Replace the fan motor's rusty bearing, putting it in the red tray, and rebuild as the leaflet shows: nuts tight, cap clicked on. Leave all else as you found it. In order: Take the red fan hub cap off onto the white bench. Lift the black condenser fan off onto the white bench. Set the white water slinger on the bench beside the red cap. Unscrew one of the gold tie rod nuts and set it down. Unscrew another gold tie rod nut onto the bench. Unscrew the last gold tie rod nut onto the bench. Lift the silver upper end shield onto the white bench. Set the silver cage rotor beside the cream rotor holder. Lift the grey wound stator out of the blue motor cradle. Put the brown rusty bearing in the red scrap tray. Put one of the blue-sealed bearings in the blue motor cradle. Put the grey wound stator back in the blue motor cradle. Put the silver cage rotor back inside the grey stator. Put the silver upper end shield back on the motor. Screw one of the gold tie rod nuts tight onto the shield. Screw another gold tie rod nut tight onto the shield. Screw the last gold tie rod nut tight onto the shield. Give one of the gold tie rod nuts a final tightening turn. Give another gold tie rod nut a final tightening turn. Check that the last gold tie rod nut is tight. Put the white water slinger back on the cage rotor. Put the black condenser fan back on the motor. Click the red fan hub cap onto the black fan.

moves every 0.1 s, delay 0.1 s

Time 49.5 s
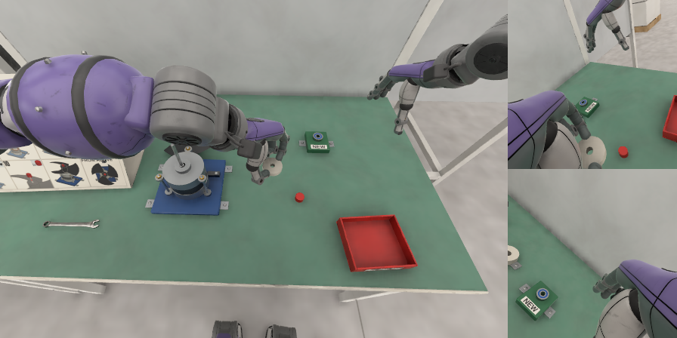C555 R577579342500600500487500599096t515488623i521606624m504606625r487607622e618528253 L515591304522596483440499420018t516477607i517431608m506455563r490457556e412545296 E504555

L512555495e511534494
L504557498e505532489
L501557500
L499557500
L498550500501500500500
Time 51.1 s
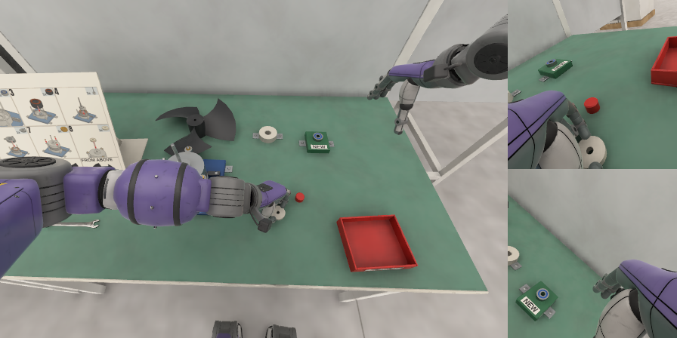C555 R577579342500600500487500599096t515488623i521606624m504606625r487607622e618528253 L517632303522596483439500421019t517477607i517431608m506455563r490457556e418568287 E504555

Lt500502500i500499500
Lt500503500i500498500
Lt500503500i500498500
Li499497500m500500501
Lt499500499i499498499m500501505r500502504
L500498500i500499499m500500506r500501505
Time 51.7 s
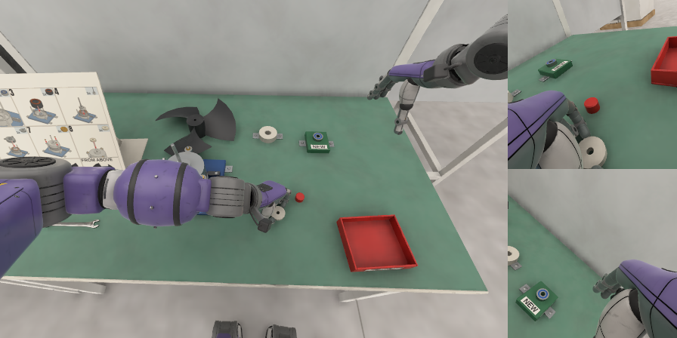C555 R577579342500600500487500599096t515488623i521606624m504606625r487607622e619528253 L517632303522596483439500421025t517481607i516427608m506455564r490457556e418568287 E504555

L500494500m500500506r500501505
L500490500m500500506r500501505
L500488500r500501505
L500490501
L500494500m500500501
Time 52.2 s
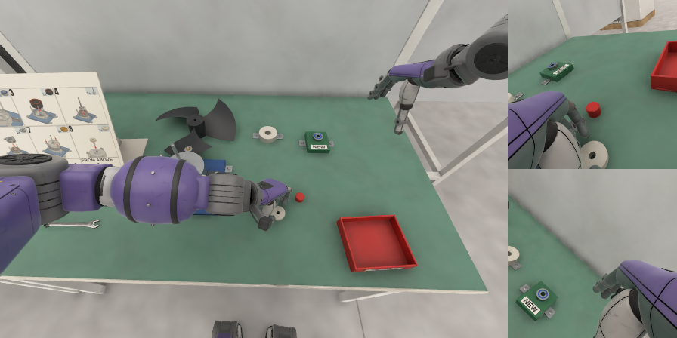C555 R577579342500600500487500599096t515488623i521606624m504606625r487607622e619528253 L517628303522596483439500421024t516480606i517427607m506456573r490459565e417566288 E504555

hold
hold
hold
L500492501t501497500i501504500
L500483501t501491500i501510500
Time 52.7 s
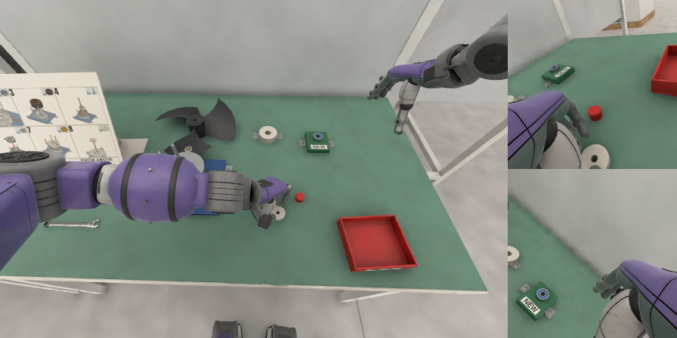C555 R577579342500600500487500599096t515488623i521606624m504606625r487607622e619528253 L517626303522596483439500421023t516480606i517428607m506456574r490459566e417566288 E504555

L500471500t501496501i500501500
L500462500t500498499i500502499m500500499r500500499e496479511
L498454502500504500500t501500500i500504500m500500501r500501500
L494451505500509501500t500498500i500504501
L486463509500519502500t500497501i500504501m500500501r500500501
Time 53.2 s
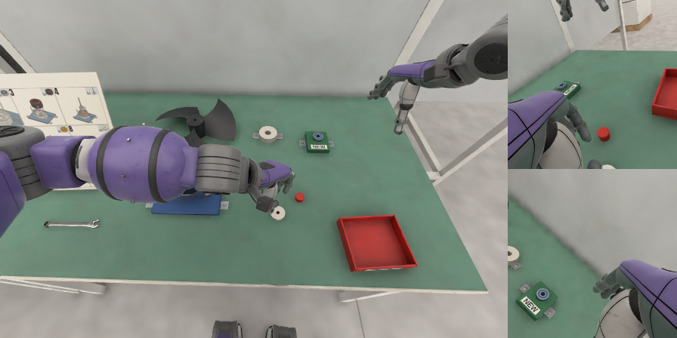C555 R577579342500600500487500599096t515488623i521606624m504606625r487607622e618528253 L515604304520596482432500426013t517473606i517435608m506456574r490460566e414554293 E504555

L480477514501529503500t500496500
L477490517501533502500t500496500e488457505
L477496518502533502500t500499499i501503499m500500499r500500499
L476499519502533501500t500499500i500500499m500501500r500500499
L476500519502534501500t500500499i500502499m500500499
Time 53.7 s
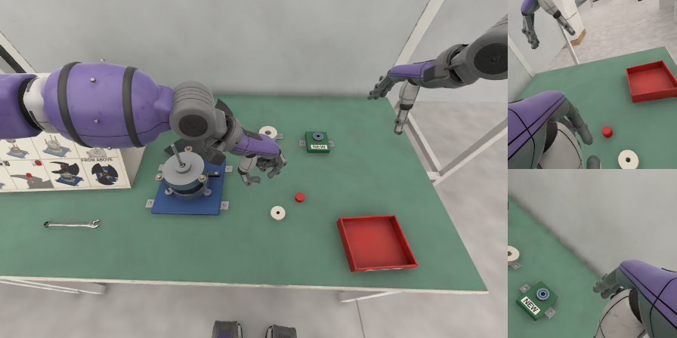C555 R577579342500600500487500599096t515488623i521606624m504606625r487607622e618528253 L504600312505598478404498471007t517470606i518438608m506457574r490460566e409536296 E504555

L477500518502535501500t500499500i500499500m500500501r500500501
L476500517503537501500
L475500516503537500500
L475500516503536500500e517501509
L474500517503537500500e520498511
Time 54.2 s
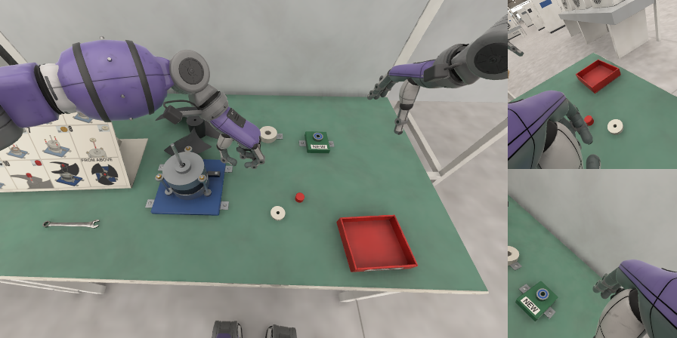C555 R577579342500600500487500599096t515488623i521606624m504606625r487607622e619528253 L491600321493599484406498533007t517469606i518437608m506457575r490460566e414539298 E504555

L474500518503537500500e521498511
L474502517503536500500e521499511
L474500517503536500500e520497510
L473500516503536499500e520493510
L473501517503537499500e520492508
